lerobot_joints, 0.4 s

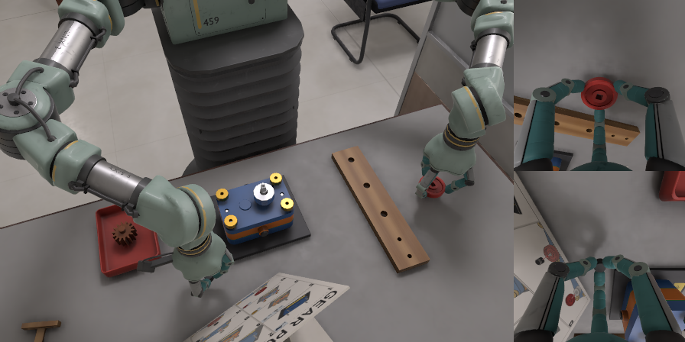R joints 89 32 -105 83 -115 88 55, 561 -198 48, 0 0 -100, -86 50 0, 12, tips 0 -13 146, 12 7 146, -13 8 146. L joints 86 51 -100 92 -120 91 65, 520 327 46, 0 0 -100, 64 77 0, 49, tips 0 32 146, 28 -16 146, -28 -16 146. Torso joints 332. Base. Camera 864 -162 763, -57 15 -80, 31 95 -5
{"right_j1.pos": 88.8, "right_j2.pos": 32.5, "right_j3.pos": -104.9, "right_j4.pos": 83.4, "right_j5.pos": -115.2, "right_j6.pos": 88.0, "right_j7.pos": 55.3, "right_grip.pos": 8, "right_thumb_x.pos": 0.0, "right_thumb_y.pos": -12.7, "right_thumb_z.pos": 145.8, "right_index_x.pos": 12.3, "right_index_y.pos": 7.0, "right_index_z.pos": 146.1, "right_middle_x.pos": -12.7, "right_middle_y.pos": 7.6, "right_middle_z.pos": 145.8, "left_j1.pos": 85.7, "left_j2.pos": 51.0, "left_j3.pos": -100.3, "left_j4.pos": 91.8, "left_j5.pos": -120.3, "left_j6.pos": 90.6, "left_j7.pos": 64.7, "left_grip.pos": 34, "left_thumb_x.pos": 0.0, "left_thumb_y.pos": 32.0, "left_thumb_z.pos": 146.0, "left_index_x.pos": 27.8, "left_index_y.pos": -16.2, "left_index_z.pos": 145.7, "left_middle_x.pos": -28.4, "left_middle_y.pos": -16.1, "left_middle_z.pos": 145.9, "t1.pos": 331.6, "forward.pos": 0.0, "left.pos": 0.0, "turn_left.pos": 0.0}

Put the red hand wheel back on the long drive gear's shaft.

{"right_j1.pos": 93.9, "right_j2.pos": 34.9, "right_j3.pos": -105.9, "right_j4.pos": 88.4, "right_j5.pos": -113.3, "right_j6.pos": 90.6, "right_j7.pos": 56.0, "right_grip.pos": 0, "right_thumb_x.pos": 0.0, "right_thumb_y.pos": 2.1, "right_thumb_z.pos": 138.1, "right_index_x.pos": -8.1, "right_index_y.pos": -3.8, "right_index_z.pos": 133.5, "right_middle_x.pos": 7.1, "right_middle_y.pos": -3.0, "right_middle_z.pos": 132.9, "left_j1.pos": 86.7, "left_j2.pos": 48.3, "left_j3.pos": -98.4, "left_j4.pos": 96.9, "left_j5.pos": -122.3, "left_j6.pos": 94.7, "left_j7.pos": 70.4, "left_grip.pos": 24, "left_thumb_x.pos": 0.0, "left_thumb_y.pos": 17.0, "left_thumb_z.pos": 140.9, "left_index_x.pos": 9.1, "left_index_y.pos": -4.9, "left_index_z.pos": 137.7, "left_middle_x.pos": -9.2, "left_middle_y.pos": -4.8, "left_middle_z.pos": 138.1, "t1.pos": 333.2, "forward.pos": -0.1, "left.pos": 0.0, "turn_left.pos": 0.0}
